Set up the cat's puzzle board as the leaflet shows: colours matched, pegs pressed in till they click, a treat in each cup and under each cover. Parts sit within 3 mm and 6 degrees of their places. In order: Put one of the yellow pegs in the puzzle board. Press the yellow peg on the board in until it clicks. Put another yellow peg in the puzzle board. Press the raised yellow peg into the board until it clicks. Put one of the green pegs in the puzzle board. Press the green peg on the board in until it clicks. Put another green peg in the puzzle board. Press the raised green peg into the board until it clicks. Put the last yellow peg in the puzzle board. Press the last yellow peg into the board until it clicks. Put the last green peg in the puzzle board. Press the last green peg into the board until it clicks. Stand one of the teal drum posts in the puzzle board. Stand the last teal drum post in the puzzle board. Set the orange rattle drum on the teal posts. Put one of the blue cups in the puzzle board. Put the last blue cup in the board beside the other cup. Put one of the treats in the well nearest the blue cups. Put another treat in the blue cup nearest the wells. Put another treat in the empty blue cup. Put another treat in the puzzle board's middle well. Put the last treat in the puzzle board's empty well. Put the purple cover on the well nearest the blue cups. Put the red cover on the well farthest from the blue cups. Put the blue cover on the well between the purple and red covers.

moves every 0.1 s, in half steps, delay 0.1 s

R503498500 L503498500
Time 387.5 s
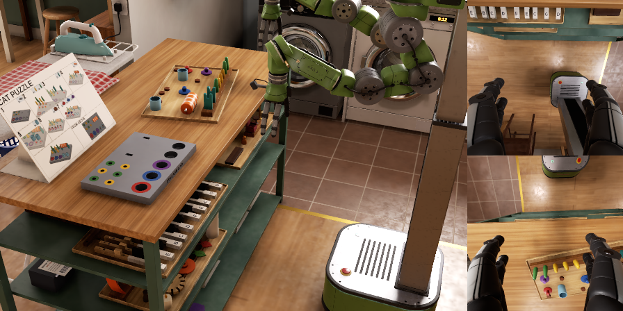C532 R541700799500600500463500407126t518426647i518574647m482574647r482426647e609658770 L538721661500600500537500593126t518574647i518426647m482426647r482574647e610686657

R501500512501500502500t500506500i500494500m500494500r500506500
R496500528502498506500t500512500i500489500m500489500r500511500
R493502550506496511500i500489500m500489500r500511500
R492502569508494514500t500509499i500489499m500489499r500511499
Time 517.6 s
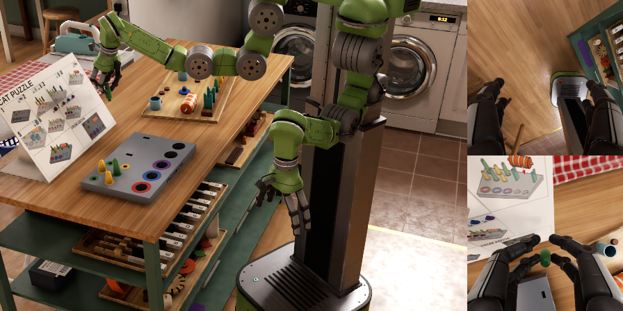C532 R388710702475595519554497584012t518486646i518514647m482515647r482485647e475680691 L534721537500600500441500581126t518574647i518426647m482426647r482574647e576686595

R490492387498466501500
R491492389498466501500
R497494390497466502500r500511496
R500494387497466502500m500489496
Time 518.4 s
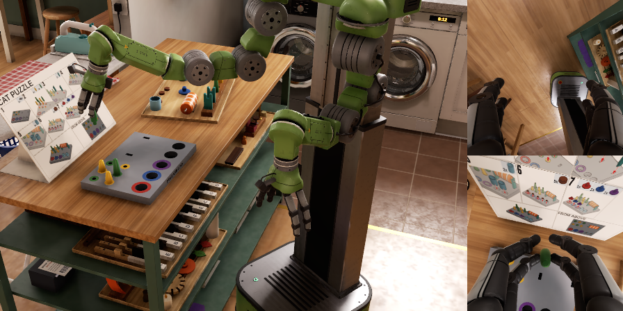C532 R385709651468595503505498600012t518486646i518514647m482515647r482485647e474678671 L534721537500600500441500581126t518574647i518426647m482426647r482574647e576686595

R512510390497470502500m500488496r500512495
R515518391497468502500
R517528394497470502500
R517536400497472502500m500488495
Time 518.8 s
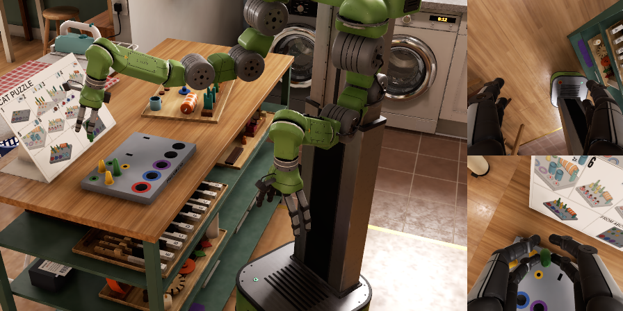C532 R387712630468595496485499599012t518486646i518514647m482515647r482485647e474678665 L534721537500600500441500581126t518574647i518426647m482426647r482574647e576686595

R517546417498476501500m500487495
R514552436498482501500
R508552461497490502500
R505548481497494502500m500487495r500512495
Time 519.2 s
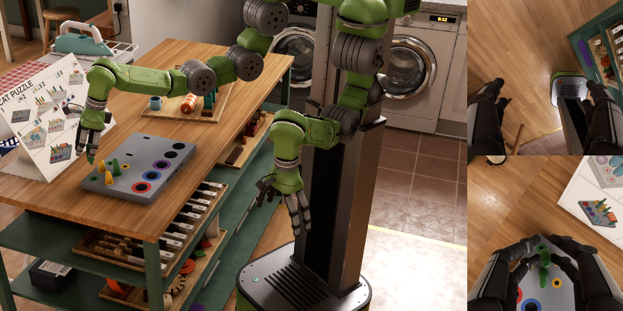C532 R390722613468594491470499595012t518486646i518514647m482515647r482485647e475680658 L534721536500600500441500581126t518574647i518426647m482426647r482574647e576686595

R504536495
R503524500
Rm500486494
Rr500513495
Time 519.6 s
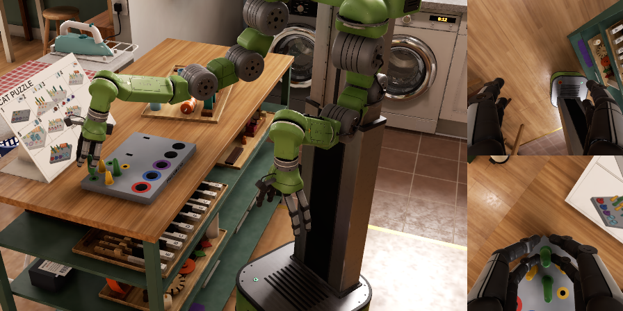C532 R390729611468594489469500595012t518486646i518514647m482515647r482485647e476683657 L534721537500600500441500581126t518574647i518426647m482426647r482574647e576686595

hold
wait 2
Rr500513494
R501498504m500486494r500514494
hold
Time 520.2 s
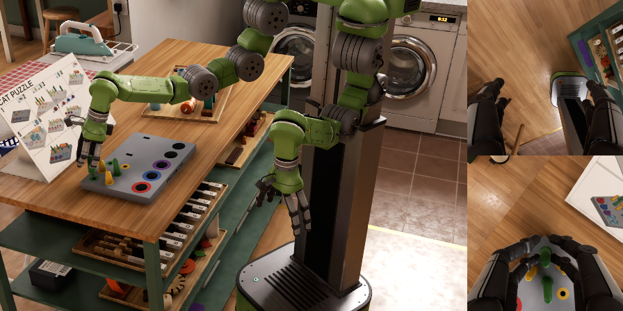C532 R390729611468594489469500595012t518486646i518514647m482515647r482485647e476684658 L534721537500600500441500581126t518574647i518426647m482426647r482574647e576686595

hold
hold
R505506504501500502500m500485494
R508514504
R508512504501500502500r500515494
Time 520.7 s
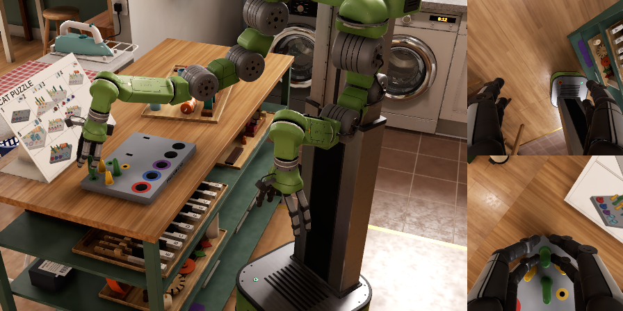C532 R391730612467594490469499595012t518486646i518514647m482515647r482485647e476684658 L534721537500600500441500581126t518574647i518426647m482426647r482574647e576686595

hold
R501502502
R501506502
R501510502
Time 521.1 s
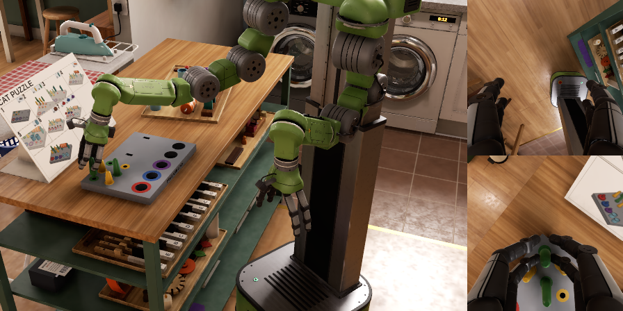C532 R391732612467594490469499595012t518486646i518514647m482515647r482485647e477685658 L534721537500600500441500581126t518574647i518426647m482426647r482574647e576686595

R501510502
R501510502r500516494
R502512503
R502512503
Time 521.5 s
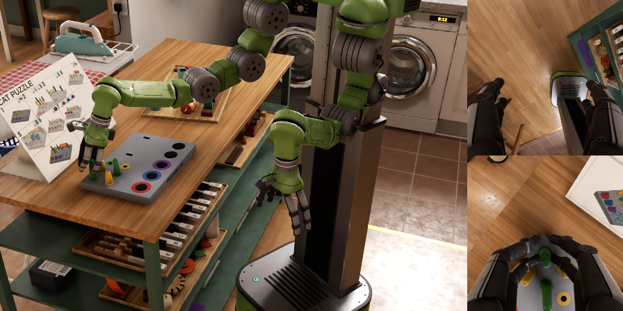C532 R391734612467594490469499595012t518486646i518514647m482515647r482485647e477686658 L534721536500600500441500581126t518574647i518426647m482426647r482574647e576686595

R502514503m500484494
hold
hold
hold
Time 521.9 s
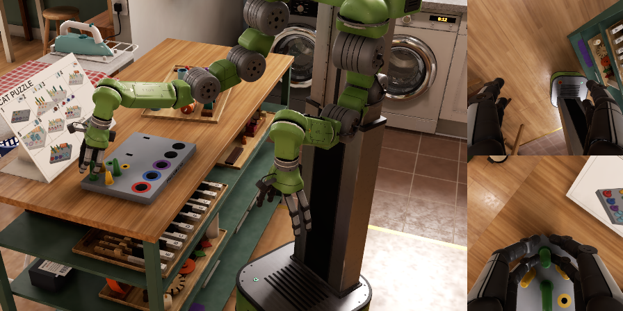C532 R391735612466594490469499595012t518486646i518514647m482515647r482485646e477687658 L534721537500600500441500581126t518574647i518426647m482426647r482574647e576686595

Rt500494500i500506500m500491495r500510495
R502502503t500489500i500511500m500498496r500503496
R502500503m500500496r500501496
R501494502i500507500m500501497r500499497
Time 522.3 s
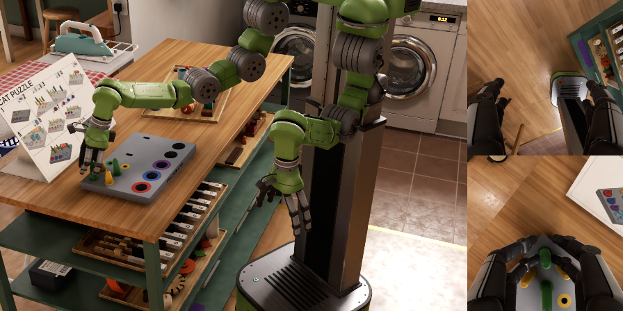C532 R391735612467594490469499595026t518478647i518520647m482516645r482485645e477687658 L534721536500600500441500581126t518574647i518426647m482426647r482574647e576686595

R501480502m500502499r500498499
R501464502m500504500r500496500
R502448503m500506502r500493502
R502440503m500507503r500492503
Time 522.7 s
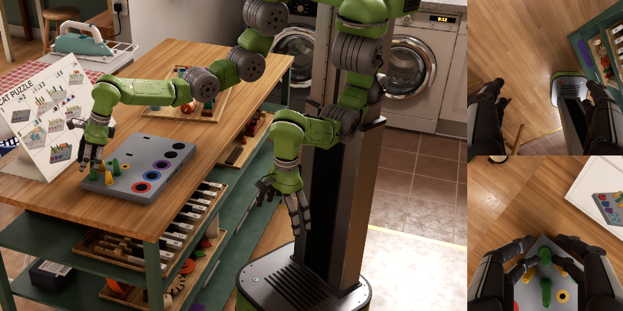C532 R391731612467594490469499595034t518475646i518525647m482519643r482482643e477686658 L534721537500600500441500581126t518574647i518426647m482426647r482574647e576686595

R501458502m500506503r500494503
hold
R503498500
hold
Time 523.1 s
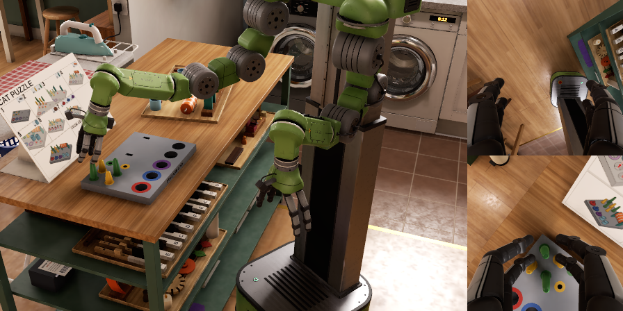C532 R391724612467594490469499595034t518475646i518525647m482525647r482475646e476682658 L534721537500600500441500581126t518574647i518426647m482426647r482574647e576686595

Rt500502500i500497500m500497500r500503500
Rt500505500i500495500m500495500r500505500
Rm500495500
Rt500505500i500495500m500495500r500505500
Rt500505500i500495500m500495500r500505500
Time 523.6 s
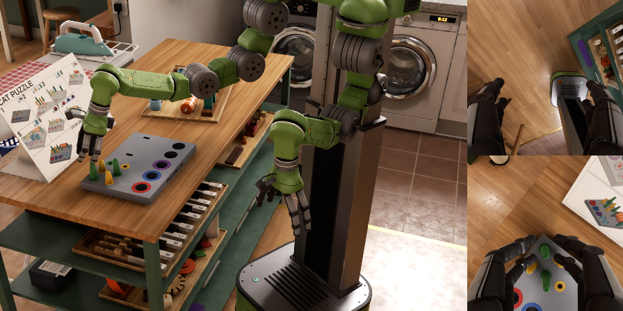C532 R391724612467594490469499595027t518479646i518521647m482521647r482478647e476682658 L534721537500600500441500581126t518574647i518426647m482426647r482574647e576686595

Ri500495500m500495500r500505500
Rt500505500i500495500m500495500r500505500
Rt500504500i500495500m500495500r500505500
Rt500504500i500495500m500495500r500505500
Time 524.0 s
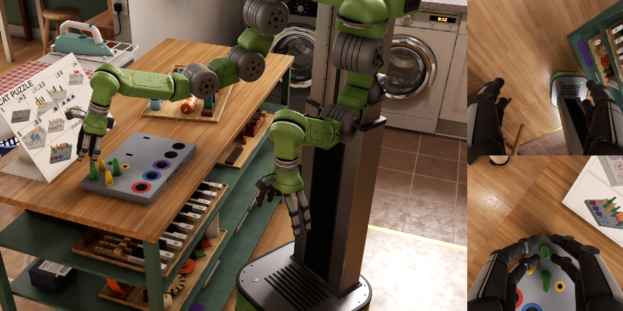C532 R391724612467594490469499595016t518484646i518516647m482516647r482484647e476682658 L534721536500600500441500581126t518574647i518426647m482426647r482574647e576686595

Rt500504500i500495500m500495500r500505500
Rt500504500i500495500m500495500r500505500
Rt500504500i500495500m500495500r500505500
Rt500504500i500495500m500495500r500505500
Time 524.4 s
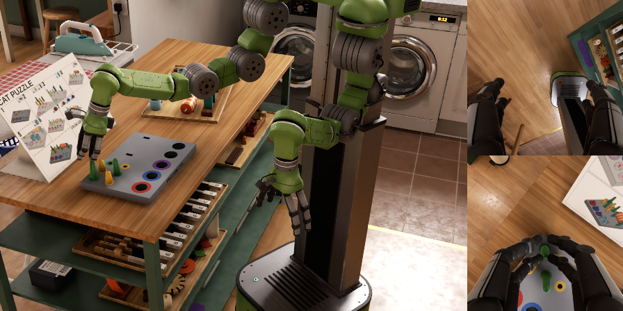C532 R391724612467594490469499595005t518489646i518511647m482511647r482489647e476682658 L534721537500600500441500581126t518574647i518426647m482426647r482574647e576686595

Rt500504500i500495500m500495500r500505500
Rt500504500
Rt500507497i500488495m500488495r500512495
Rt500519490i500472483m500472483r500528483
R501498504t500514493i500479489m500479489r500521489
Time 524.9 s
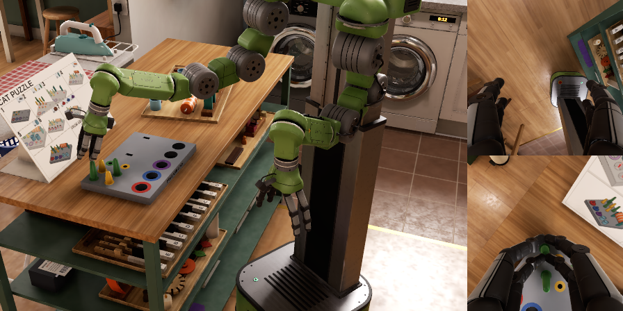C532 R391724612467594490469499595000t518494647i518505647m482506647r482494647e476682658 L534721537500600500441500581126t518574647i518426647m482426647r482574647e576686595

Rt500506497i500490495m500489495r500510495
Rt500502499i500495498m500495498r500505498
R501500502i500496498r500505498
R501504502r500505498
R503506500t500502498m500495497
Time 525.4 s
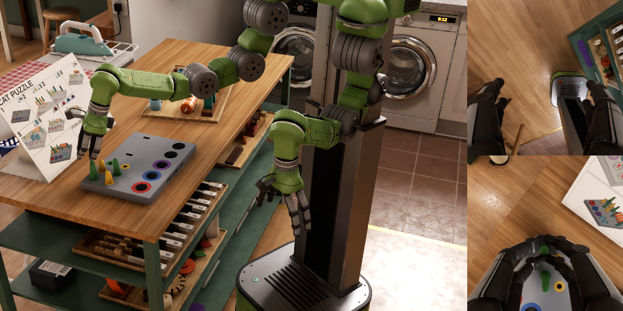C532 R391724612467594490469499595000t518493647i518506647m482506647r482494647e476683658 L534721537500600500441500581126t518574647i518426647m482426647r482574647e576686595

R503506500
R503506500r500505497
R500506500
R498508497m500495498
